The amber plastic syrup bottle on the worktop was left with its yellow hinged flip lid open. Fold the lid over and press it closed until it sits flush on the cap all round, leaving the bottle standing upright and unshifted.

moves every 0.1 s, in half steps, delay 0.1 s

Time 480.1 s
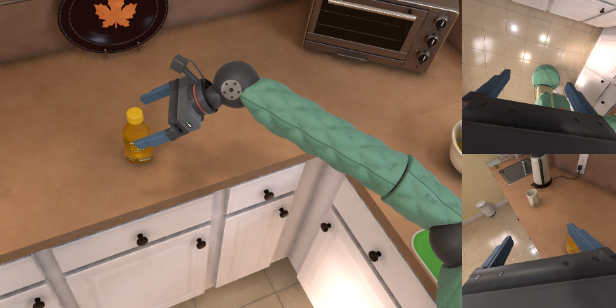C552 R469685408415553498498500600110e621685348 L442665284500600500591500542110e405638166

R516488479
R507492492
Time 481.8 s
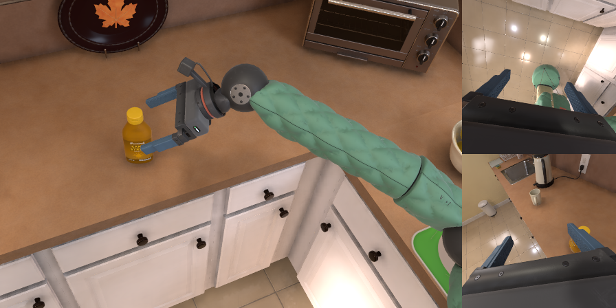C552 R471684404415553498497500600110e627683347 L442665284500600500591500541110e405638166

done
